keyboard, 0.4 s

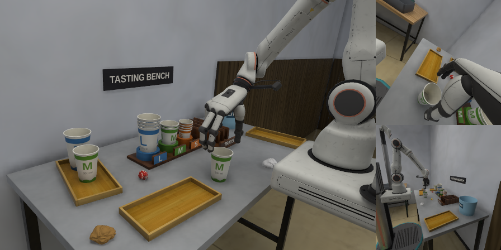R 146 326 827, 0 100 0, -80 0 -60, 119, tips 21 -3 177, 34 137 178, 9 137 178, -14 57 94, -30 55 85. Base. Camera 1271, 2 31 95, 100 -7 0

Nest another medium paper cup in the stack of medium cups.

> d2 f24 w2 x29 thumb 0 14 0 index 0 -18 -1 middle 0 -16 0
